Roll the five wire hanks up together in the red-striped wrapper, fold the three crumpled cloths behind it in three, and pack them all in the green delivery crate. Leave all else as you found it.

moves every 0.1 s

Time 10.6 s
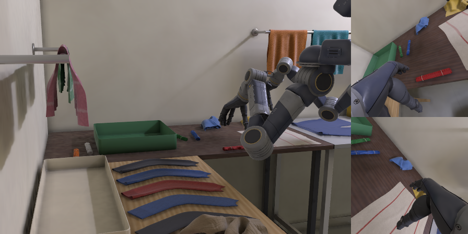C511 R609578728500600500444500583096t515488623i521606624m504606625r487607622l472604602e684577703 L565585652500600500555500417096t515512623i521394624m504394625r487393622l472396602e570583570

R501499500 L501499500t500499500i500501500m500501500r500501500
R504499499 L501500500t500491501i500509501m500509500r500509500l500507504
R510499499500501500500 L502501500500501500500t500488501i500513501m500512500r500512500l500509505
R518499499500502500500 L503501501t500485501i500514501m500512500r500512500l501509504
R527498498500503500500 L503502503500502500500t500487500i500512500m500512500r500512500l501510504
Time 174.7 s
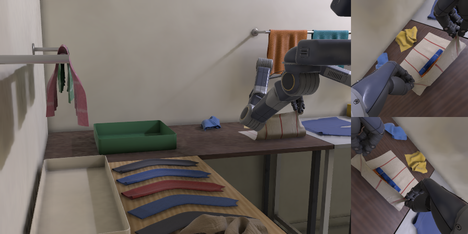C511 R652582725511597480455523586000t514541625i522551626m504548625r487547621l473549609e728552686 L604582713501597477503477403000t515455624i521446627m504454625r487453622l473451609e581575644

R499499502 L500499502
R499498501 L500499501
R500498501 L500499501499500500500
hold
hold
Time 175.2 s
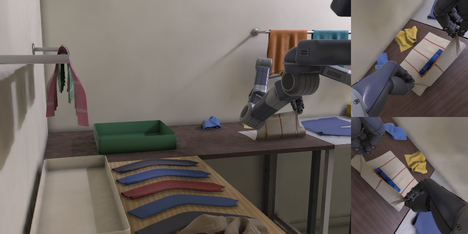C511 R652582726511597479455523586000t514541625i522551626m504548625r487547621l473549609e728551687 L604582714501597475503475403000t515455624i521446627m504454625r487453622l473451609e581574645

hold
R500500499499500499500
hold
R500500499500500500500 L499500500
R500500500 L499500501
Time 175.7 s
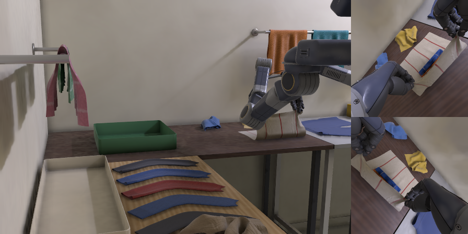C511 R652582726511597479455524586000t514541625i522551626m504548626r487547621l473549609e727551687 L604582714501597475503475403000t515455624i521446627m504454625r487453622l473451609e581574645

R499501502500500500500 L499501502
R498502505499500499500 L499503504499500500500
R498504507498500499500 L499504506498500500500
R498505508498500499500 L498505508498500500500
R498505508498500499500 L498505508498500500500
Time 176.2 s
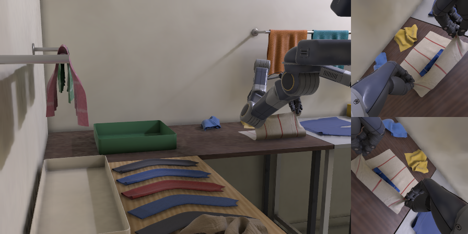C511 R651584729513596476455527585000t514541625i522551626m504548626r487547621l473549609e725550687 L603584717501596473503473404000t515455624i521446627m504454625r487453622l473451609e582573646

R498505508 L498505508498500500500
R497506507499500499500 L498506508498500500500
R498507507498500499500 L498507507498500500500
R498507507498500499500 L498507507
R498507507 L498507507499500500500
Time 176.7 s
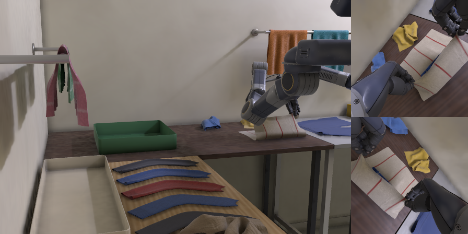C511 R650588734515595473456531584000t514541625i522551626m504548626r487547621l473549609e720550688 L602588722501595469503469405000t515455624i521446627m504454625r487453622l473451609e583571648

R498508506499500499500 L498508507498500500500
R499508506498500499500 L498508506498500500500
R498508506498500499500 L499508506498500500500
R498508506 L499508506498500500500
R499509505499500499500 L499509505
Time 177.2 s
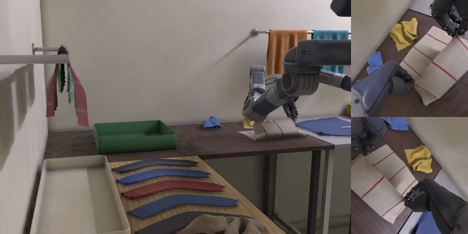C511 R649593738516594470456534583000t514541625i522551626m504548626r487547621l473549609e716550688 L601593725501594465503465406000t515455624i521446627m504454625r487453622l473451609e584568650

R499510504498500499500 L498509504499500500500
R499509504 L499510503498500500500
R499509503499500499500 L499510503498500500500
R499510503499500499500 L499510503498500500500
R499510503498500499500 L499509503
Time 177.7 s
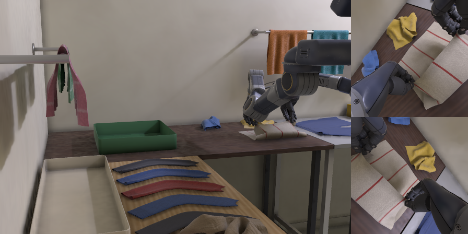C511 R648599741518592467457538582000t514541625i522551626m504548626r487547621l473549609e712551688 L600599728501592461503461408000t515455624i521446627m504454625r487453622l473451609e586567651

R499510503 L499510503499500500500
R499509502 L499510502
R500510502500500500500 L500510501499500500500
R500510501499500499500 L500510501
R499511500e494499500 L500510501
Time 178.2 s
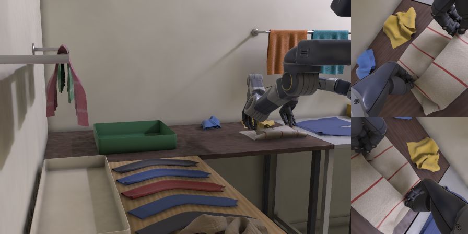C511 R648605742519591465457540581000t514541625i522551626m504548626r487547621l473549609e709553688 L600605730501592460503460408000t515455624i521446627m504454625r487453622l473451609e587567652

R500511499 L500511500
R501509499 L500510499
R501508499 L500508498499500500500
R500506499 L500506498
R500504498 L501504498
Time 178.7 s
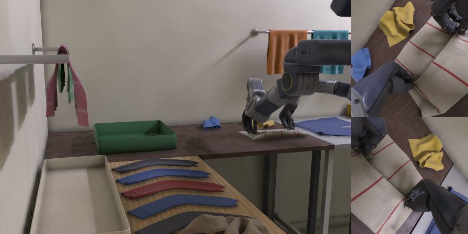C511 R648609742519592465457540581000t514541625i522551626m504548626r487547621l473549609e709554688 L600609729502591459503459409000t515455624i521446627m504454625r487453622l473451609e588569651

R500502498 L500502498
L500500499
hold
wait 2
R500499499500500501500 L500499499501501500500
R500499499501499502500 L501499499502502500500
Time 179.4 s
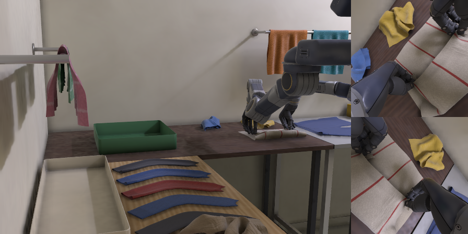C511 R647610742518592465457540581000t514541625i522551626m504548626r487547621l473549609e709555688 L600610729501592460502460408000t515455624i521446627m504454625r487453622l473451609e588569651

R499499499502498503500 L502500499503502499500
R498499498503497503500 L502500499505503498500
R497500498504496504500 L503500500506504498500
R497500499505496505500 L503499500506504498500
R497500499505496506500 L503500500507504497500e494507493
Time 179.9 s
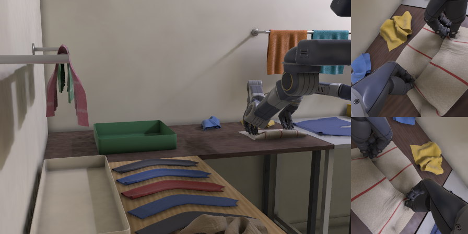C511 R646610742513595472449531580000t514541625i522551626m504548626r487547621l473549609e713557687 L602610730502595469495469405000t515455624i521446627m504454625r487453622l473451609e587573648

R496500498504496506500 L504500500507504497500
R496499498504496506500 L504500500507505497500
R496500498504495506500 L504499500506504497500
R496500498504496505500 L505500499505504497500
R496500497503496505500 L506500500505504497500
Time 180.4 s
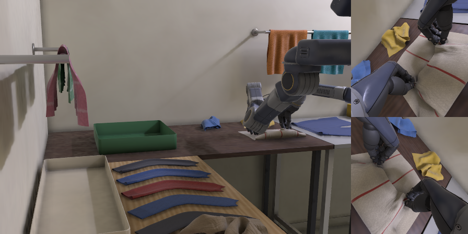C511 R643611742506598480441520578000t514541625i522551626m504548626r487547621l473549609e718562684 L604610731505598479487480403000t515455624i521447626m504454625r487453622l473451609e585578643

R496500497503496505500 L506501499505503497500
R495500497503497505500 L506501499505503497500
R496501496502497504500 L506501498503503497500
R497500496501497504500 L505500498503503498500
R498500496 L504500497502502498500
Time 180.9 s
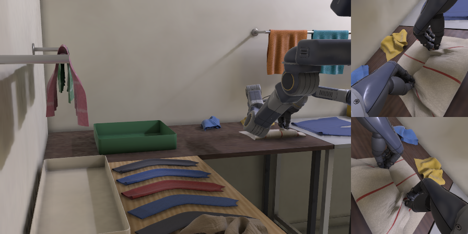C511 R641611741498599484434511574000t514541625i522551626m504548626r487547621l473549609e721565682 L607611731509599487480489403000t515455624i521447626m504454625r487453622l473451609e585581640

R499500495501499501500 L504500496501501499500
R500500494 L503500496
R501500494500500501500 L502500495
R502501495 L501500495
R501500495 L501500494
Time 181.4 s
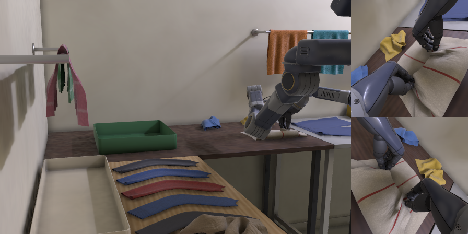C511 R641611739497599484434510574000t514541625i522551626m504548626r487547621l473549609e723567681 L608611730509599487479489403000t515455624i521447626m504454625r487453622l473451609e585583638

R501500495 L501500494
R501500495 L501500495
R501500495 L501500496
R501500495 L501500496
hold
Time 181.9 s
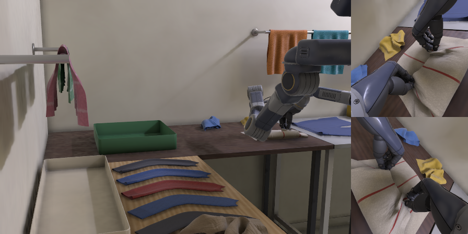C511 R641611737497599484434510574000t514541625i522551626m504548626r487547621l473549609e724568681 L608611727509599487479489403000t515455624i521447626m504454625r487453622l473451609e585584637

R501500497 L501500497
hold
hold
R500500499
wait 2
Lt501495498i499507498m500498500r500496500l499496501
Lt501505500i500498499m500490500r500493499l498489501
Lt500512501i500490500m500485501r500488500l499487501
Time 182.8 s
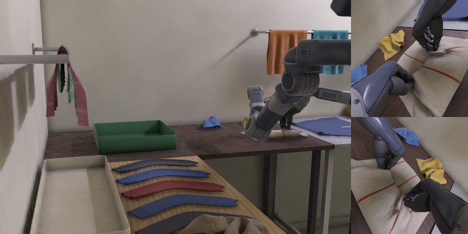C511 R642611736497599484434510574000t514541625i522551626m504548626r487547621l473549609e724568680 L608611727509599487479489403000t515456623i521446626m504452624r487449621l472447610e585585637

Lt501514501i500487500m500488501r501492499l500492500
Lt501513501i499491499m500492500r500492500l501495499
Lt500509500i499494499l501496499
Lm500498500
Li500498500
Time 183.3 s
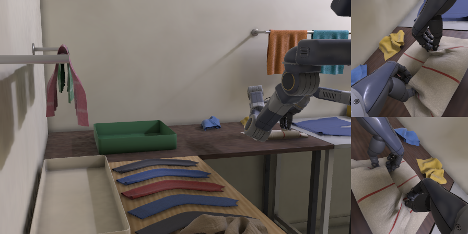C511 R642611736497599484434510574000t514541625i522551626m504548626r487547621l473549609e724568680 L609611727509599487479489403019t515472624i520436625m504438625r487438621l472436609e585585637

Lt500495499r500503500l500503500
Lt501489498i500503500m500501500
Lt501485497i500505499m500502499
hold
Li500503499l500501500
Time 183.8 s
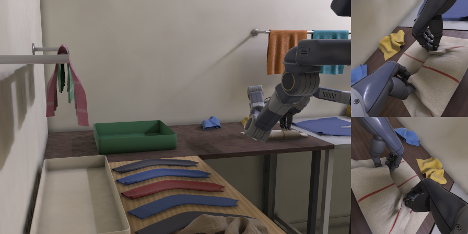C511 R642611736497599484434510574000t514541625i522551626m504548626r487547621l473549609e724568680 L608611727509599487479489403005t515460622i520440624m504440624r487441621l472438609e585585637

Lm500501500r500501500
Lt501498500l500501500
Lt500501501i500500501r500501500l500501500
R500500499 Lt500502501i500499501
L499498500t500505501i501498501m500498501r500498501l500498500
Lt500510502i501495501m500495501r500494501l500494500
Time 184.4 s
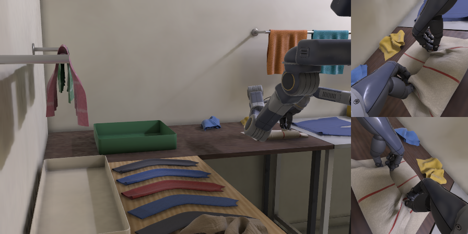C511 R642611736497599484434510574000t514541625i522551626m504548626r487547621l473549609e724568680 L608611727509599487479489403006t515461622i521440625m504440624r487441621l472440609e585585637

L497497500500499500500t500512502i500494501m500493501r500492500l500492500
L496496500
L494494501501498500500i500498500
L494493501
L495492501500498499500
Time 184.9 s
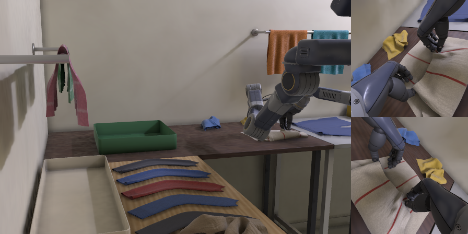C511 R642611736497599484434510574000t514541625i522551626m504548626r487547621l473549609e724568680 L606608728510599488481490402024t515472624i521434625m504433625r487434621l472432609e584584637

L496491500
L497489498500498500500
L498488497500498500500
L499488497500498499500
L500488497500498499500
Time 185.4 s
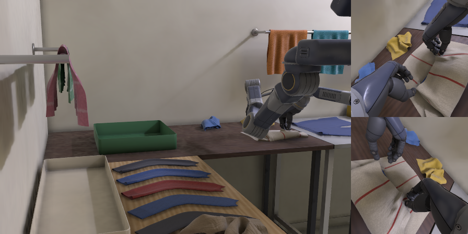C511 R642611736497599484434510574000t514541625i522551626m504548626r487547621l473549609e724568680 L605603727512599488485490402024t515472624i521434625m504433625r487434621l472432609e583582638

L500489497500498500500
L500490497500498500500
L500492498
L500495498
hold
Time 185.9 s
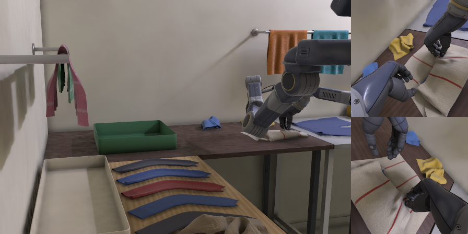C511 R642611736497599484434510574000t514541625i522551626m504548626r487547621l473549609e724568680 L605599726512599488487490401024t515472624i521434625m504433625r487434621l472432609e583582639

hold
Lr500499500l500499500
L501499499500499500500t500509500i500491500m500492500r500491500l500491500
L502499499t500517500i500483500m500484500r501487500l500485500
R500500499500499500500 L503499498500499499500t500524500i500477500m500477500r501482501l499478498
L504499497t500526500i500475500m500478501r500478500l500477495
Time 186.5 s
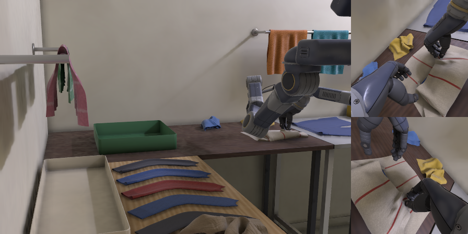C511 R642611736498599484433510574000t514541625i522551626m504548626r487547621l473549609e724568680 L606599726513598488488490401065t515493625i521413626m504413626r488416622l471411608e583582639

R500500499501498500500 L505498497500499499500t500524498i500477498m500476499r500474500l500480493
L506497496i500486498m500484499r500481499
R501500499501498501500 L506497496499499500500
R501499499500497501500 L506498496499498500500
R500499499500497501500 L506498497
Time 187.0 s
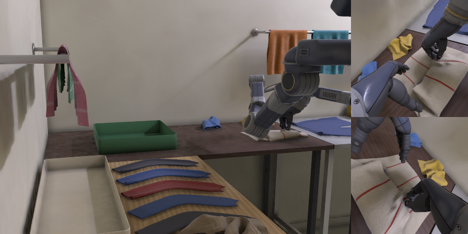C511 R642611736498599485430509571000t514541625i522551626m504548626r487547621l473549609e724568680 L609598725514598487491489401096t515512623i521394624m504394625r488394622l472396602e584582639

R499500499501497501500e501498502 L506498496500499499500
R500500499501497501500 L506498496500498499500
R501499499501497501500 L506498496
R501499499501496501500 L506497496499499499500
R500500499501496501500 L505498496499499499500
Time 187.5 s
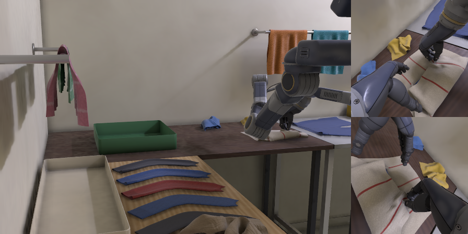C511 R642611736497599486426507567000t514541625i522551626m504548626r487547621l473549609e726568680 L612597723516598487493488401096t515512623i521394624m504394625r488393622l472395602e585583639

R500500499501497501500 L505498497500498499500
R500499499501497501500 L506499496
R500499499501496501500 L506499496500499500500
R500499499500496500500 L506500496499499500500
R500499499500496501500 L506500496499498499500
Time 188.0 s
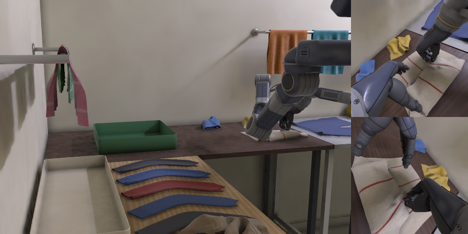C511 R642611736496599487421505562000t514541625i522551626m504548626r487547621l473549609e726568680 L615597722517598487495488401096t515512623i521394624m504394625r488393622l472395602e586584638

R500499499501496501500 L505500495
R501500499501497501500 L505501495500498500500
R500499499501497501500 L506501495
R500499499501496501500 L506501496499499500500
R500499499501496501500 L505501496499498499500
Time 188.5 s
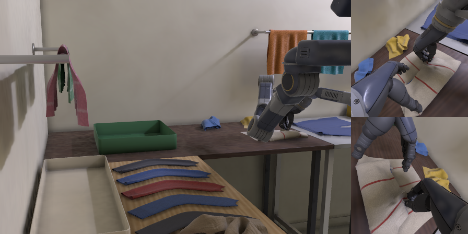C511 R642611736495599488417503555000t514541625i522551626m504548626r487547621l473549609e726569680 L618598720518597486499486401096t515512623i521394624m504394625r488393622l472395602e587586637

R500500499501496501500 L505501496
R501500499501497500500 L506500495500499499500
R501499499500497500500 L506500495500499500500
R500499500500497501500 L506501496499498500500
R500499499501497501500 L505501496499498499500
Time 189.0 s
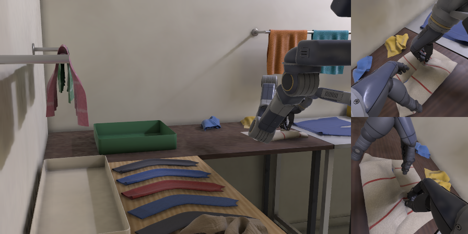C511 R642611736495599488414501551000t514541625i522551626m504548626r487547621l473549609e725569680 L621598718519597486501486401096t515512623i521394624m504394625r488393622l472395602e589587637

R500499499501497501500 L505501495e499500499
L505500495500499500500
R500499499500498500500 L505500496500498500500
R500500499500498500500 L505501496
L504501496499499499500
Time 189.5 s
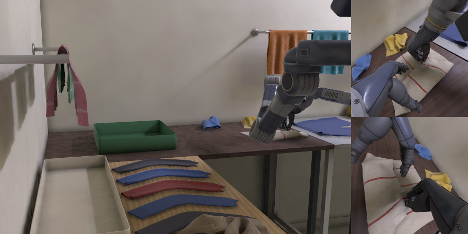C511 R642611737494599489412500547000t514541625i522551626m504548626r487547621l473549609e725569680 L624599716521597486504485401096t515512623i521394624m504394625r488393622l472395602e589588636

R500499499501499500500 L503500497
L502499498500499500500
hold
hold
hold
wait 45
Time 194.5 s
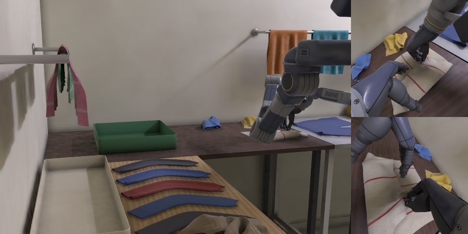C511 R642611737495599490411500546000t514541625i522551626m504548626r487547621l473549609e725569680 L625599715521597486505484401096t515512623i521394624m504394625r488393622l472395602e590588636

L500501498502500500500
L501502497504499501500
L501503497506498502500
L501504496508497502500
L500507496508497502500
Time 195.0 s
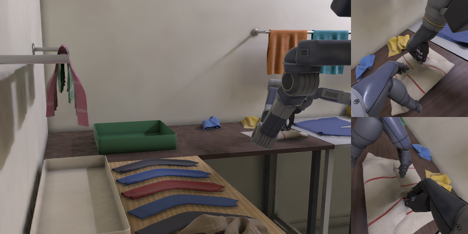C511 R642611737495599490411500546000t514541625i522551626m504548626r487547621l473549609e725569680 L625601715519598496508495401096t515512623i521394624m504394625r488393622l472395602e590592631

L501509496508497502500
L501509496507497502500
L501509497505498501500
L501509498
L500509499
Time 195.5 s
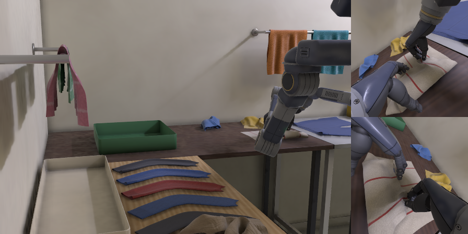C511 R642611737495599490411500546000t514541625i522551626m504548626r487547621l473549609e725569680 L626606714517598505512503401096t515512623i521394624m504394625r488393622l472395602e592597623

L499509499
L499508499
L500507499
L500506499
L500505499m500501501
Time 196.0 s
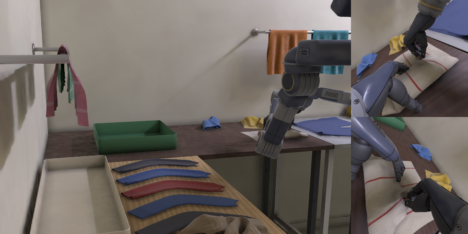C511 R642611737495599490411500546000t514541625i522551626m504548626r487547621l473549609e725569680 L625610714517598506512504401096t515512623i521393624m504392625r488393622l472395602e593598621

L501504499
Lm500502501
Li500502501
Li500503501m500503500
Lm500503501
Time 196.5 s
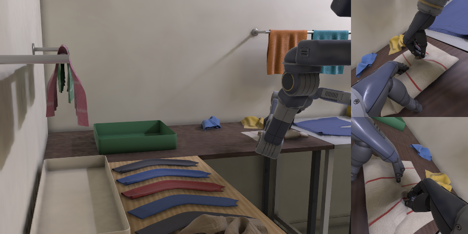C511 R642611737495599490411500546000t514541625i522551626m504548626r487547621l473549609e725569680 L626611714517598506512504401096t515512623i521393624m504393625r488393622l472395602e593598621

Lm500504501
L500501498i500503501
hold
Li500504501
Li499505501
Li499506501
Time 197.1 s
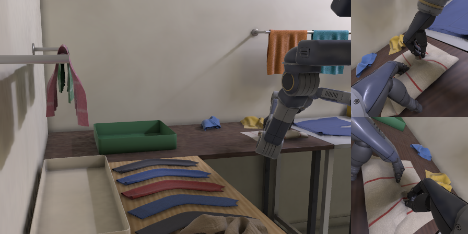C511 R642611737495599490411500546000t514541625i522551626m504548626r487547621l473549609e725569680 L625611714517598506512504401096t515512623i521395624m504395626r488393622l472395602e593598621

Li499507502
Li500508502
Li500509502m500499499
Li500510503m500498499
Li500510503
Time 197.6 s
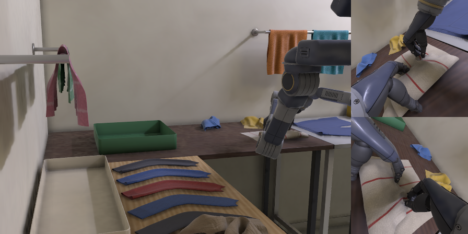C511 R642611737495599490411500546000t514541625i522551626m504548626r487547621l473549609e725569680 L625611714517598506512504401096t515512623i521399625m504395625r488393622l472395602e593598621

Li500509502
hold
hold
hold
hold
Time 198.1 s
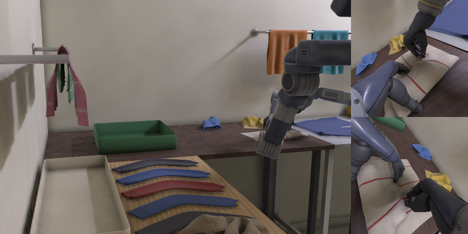C511 R642611737495599490411500546000t514541625i522551626m504548626r487547621l473549609e725569680 L625610714517598506512504401096t515512623i521403626m504394625r488393622l472395602e593598621

hold
hold
hold
hold
Li499505501
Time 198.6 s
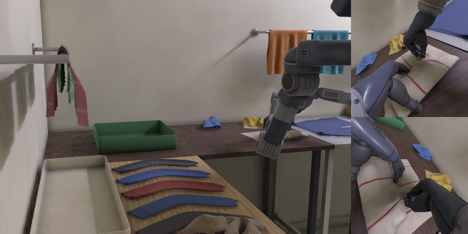C511 R642611737495599490411500546000t514541625i522551626m504548626r487547621l473549609e725569680 L625610714517598506512504401096t515512623i521403626m504394625r488393622l472395602e593598621

hold
hold
hold
hold
Li500505501
hold
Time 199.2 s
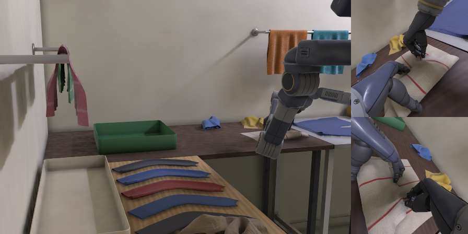C511 R642611737495599490411500546000t514541625i522551626m504548626r487547621l473549609e725569680 L625610714517598506512504401096t515512623i520403626m504394625r488393622l472395602e593598621

hold
hold
Li501505501
hold
hold
